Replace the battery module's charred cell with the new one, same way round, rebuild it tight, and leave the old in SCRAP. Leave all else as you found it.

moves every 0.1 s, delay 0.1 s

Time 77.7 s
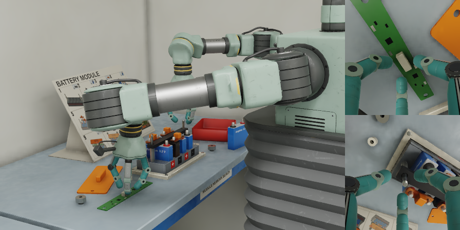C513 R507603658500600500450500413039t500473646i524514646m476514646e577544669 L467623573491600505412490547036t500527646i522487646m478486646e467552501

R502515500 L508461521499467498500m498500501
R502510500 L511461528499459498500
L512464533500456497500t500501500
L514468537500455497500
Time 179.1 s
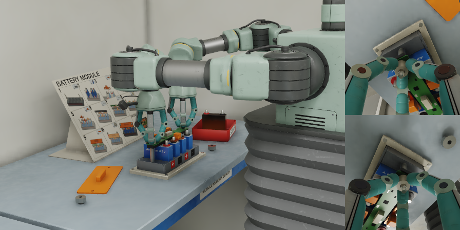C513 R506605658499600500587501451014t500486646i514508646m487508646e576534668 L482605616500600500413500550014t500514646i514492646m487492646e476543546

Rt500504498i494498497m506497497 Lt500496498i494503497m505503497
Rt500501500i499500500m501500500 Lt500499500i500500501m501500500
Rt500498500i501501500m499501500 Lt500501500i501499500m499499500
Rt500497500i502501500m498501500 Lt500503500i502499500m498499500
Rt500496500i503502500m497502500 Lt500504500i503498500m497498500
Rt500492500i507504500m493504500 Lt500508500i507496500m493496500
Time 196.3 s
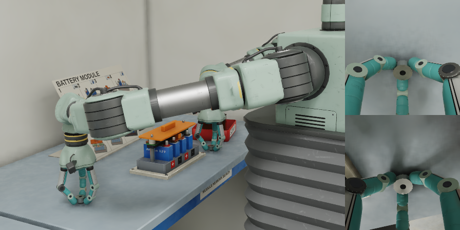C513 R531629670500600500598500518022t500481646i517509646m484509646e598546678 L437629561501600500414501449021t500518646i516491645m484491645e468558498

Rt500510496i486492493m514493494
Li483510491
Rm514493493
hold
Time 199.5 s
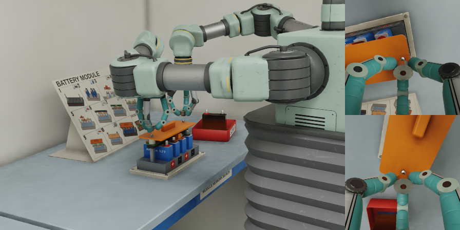C513 R507595659499600500427500569021t500482646i517509646m484509646e577521666 L482595616500600500479500402021t500518646i516491645m484491645e476546546

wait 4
L501499498
hold
hold
hold
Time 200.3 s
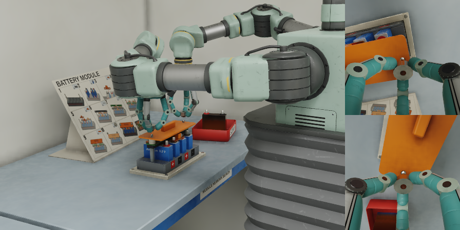C513 R507595659499600500427500569021t500482646i517509646m484509646e577522666 L482596615500600500479500402021t500518646i516491645m484491645e476546546

R501498499500499500500 L501498499500499500500
R501498499500496500500 L501499499500493500500
R501499498500493500500 L501499499500486500500
R501499498500491500500 L501499499500480500500
R501499498500491500500 L502499499500479500500
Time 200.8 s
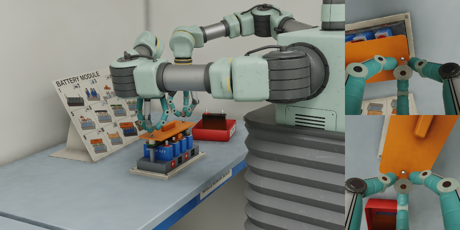C513 R507595659499600500424500565021t500482646i517509646m484509646e577522666 L482596615500600499489499401021t500518646i516491645m484491645e476547546

R501499499500491500500 L502499499500478500500
R500499499500491500500 L502500499500480500500
R500501498 L501501499500486500500
R501503498500497500500 L501503499
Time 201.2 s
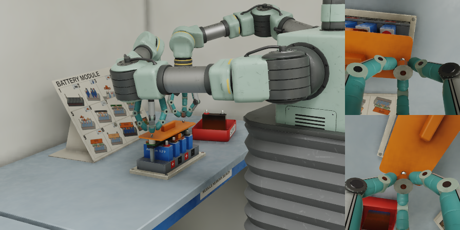C513 R507596658499600499417500556021t500482646i517509646m484509646e577522666 L482596615501600499516499401021t500518646i516491645m484491645e476549546

R501504498 L501504499
R501504499 L501505499
R501504499 L501505499
R501504499 L501504499
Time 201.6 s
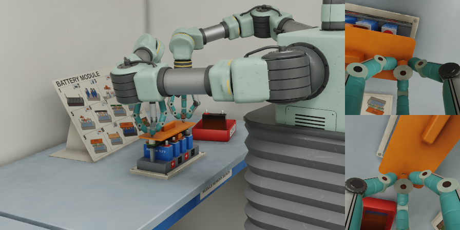C513 R507597658499600499416500554021t500482646i517509646m484509646e576523666 L482598616501600499519499402021t500518646i516491645m484491645e476550546

L501502499t500485492i485510491
hold
hold
R501499499500522500500t501511495i483492491m515493493 L500499499501522500500t500483492i483511490m519512489e500500500
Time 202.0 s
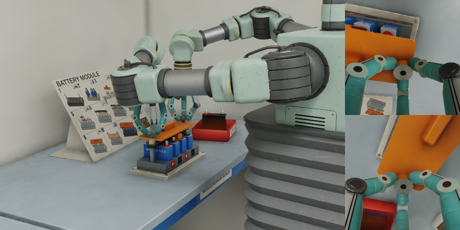C513 R507599658499600499416500555021t500482646i517509646m484509646e576523666 L482599615501600499518499402021t500518646i516491645m484491645e477551546

R501499499500544500500t501512495i482491490m516493492 L500499499501544500500t500482491i481512489m520513488
R501499499500561500500t501512495 L500499499501561500500
R501498500500564500500t501512495i481491490 L500499499500564500500
R501498500500564500500t501514494i479490488m518490490 L500499499500564500500
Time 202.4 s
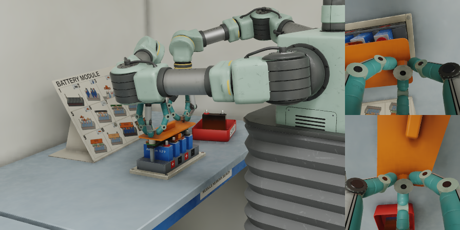C513 R507599658500600499464500593021t500482646i517509646m485510646e576525666 L482599615501600500457500410021t500518646i516491645m484491645e476548546

R501498500500564500500t501516492i477489486m521489488 L500499499500564500500
R501498500500564500500t501518491i475488484m522488486 L500499499501564500500
R501499500500565500500 L500499499501564500500
R501499500500565500500 L501499499501564500500
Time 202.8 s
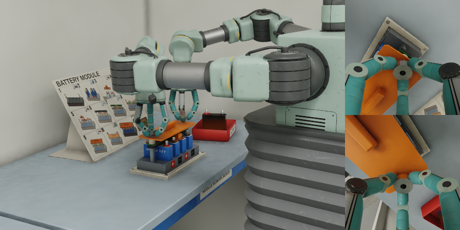C513 R507599658499600499541501591020t500482646i517509646m485509646e577526667 L482599615501600500405500468021t500518645i517491645m484491645e475542545

R502498500500564500500 L501499500500564500500
R502498500500564500500 L501499500500564500500
R502498501500564500500 L501499500500564500500e502493504
R502498500500565500500 L501499499501564500500
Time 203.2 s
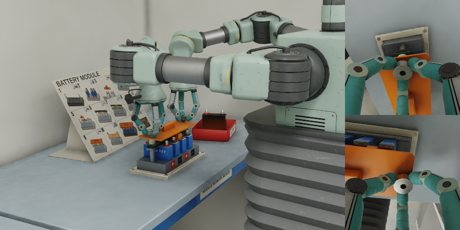C513 R507599658499600499590501543020t500482646i517509646m485509646e577528668 L482599615501600499407501536021t500518645i516491645m484491645e476538545

R502498500500565499500 L501499499501564500500
R502499500500564499500 L501499499501564500500
R502498500500564500500 L501499500500564500500
R503498500500564500500 L501498500500564500500m521513487
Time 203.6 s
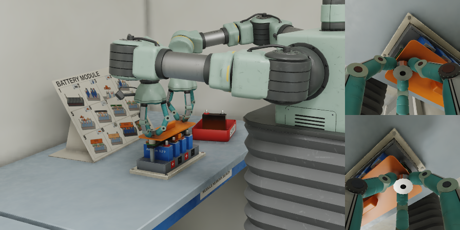C513 R507599658499600500594500465020t500482646i516509646m484509646e577530668 L482599615501600500461500592021t500518645i516491645m483491646e476534545

R503498500500565500500t501518490m523490486 L502498500500564500500
R503499499499565499500 L502498499501565500500
R503498499499565500500 L502498499501565500500
R502498499499564500500 L502498499501564500500
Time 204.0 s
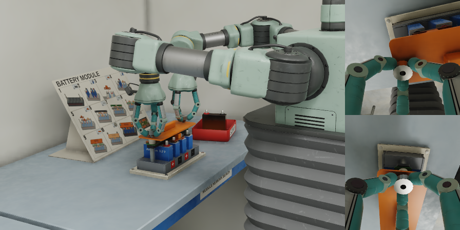C513 R507599658499600499530500405020t500483646i516510646m484509646e577533669 L482599615501600500548500588021t500518646i516491645m483491646e476530545

R502498498500564500500t501517491i476487485 L501498499500564500500
R502498498500564499500 L501498499500564500500
R502498498500564499500 L501498499500564500500
R501498498499564500500 L501498499501564500500
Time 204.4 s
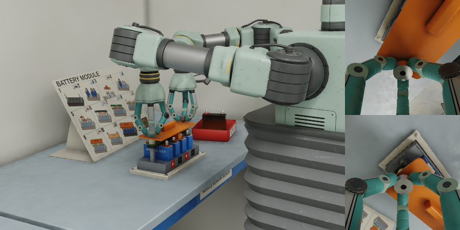C513 R507599659499600500462500408020t500483646i516510646m484509646e577536669 L482599616500600499593500536021t500518646i516491645m483491646e477527546

R501498498500564500500e498515499 L501498499501564500500
R501498498500564500500 L501498498500564500500
R501498498500560500500 L501498499500561500500
R500498498500542500500 L501498499500542500500i482513489
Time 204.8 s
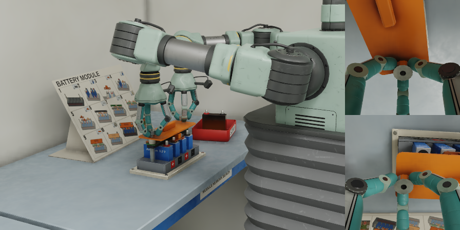C513 R507599658500600500404500471020t500483646i517510646m485509646e577541669 L482599616500600500587500451021t500518646i516491645m483491646e478525546

R500498498500521500500 L501498499500521500500
hold
hold
hold
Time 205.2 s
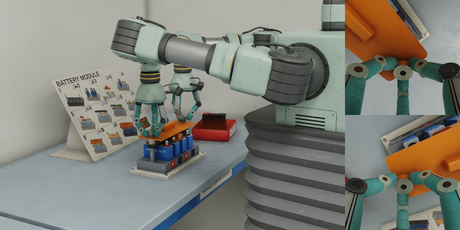C513 R507599658500600500401500490020t500483646i517510646m485509646e577541669 L482599616500600499576500436021t500518646i516491645m483491646e478525547

Rt500509496i487493494m513494494 Lt500491496i491507495m512506494
Rt500499500i499500500m501500500 Lt500499500i499500500m501500500
Rt500499500i501501500m499501500 Lt500501500i501499500m499499500
Rt500498500i502501500m498502500 L500499498t500502500i502499500m498499500
Rt500497499i503502499m497502499 Lt500503499i503499499m497499499
Rt500495500i505503500m495503500 Lt500505500i505498500m496497500
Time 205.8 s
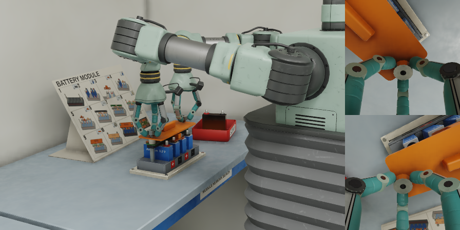C513 R507599658500600500401500489027t500479646i519511646m482511646e577541669 L482599616500600500576500436027t500521646i518490646m481490646e478525547

Rt500494500i504503500m495503500 Lt500505500
Li503498501
Li502498501
hold
Lm499499500
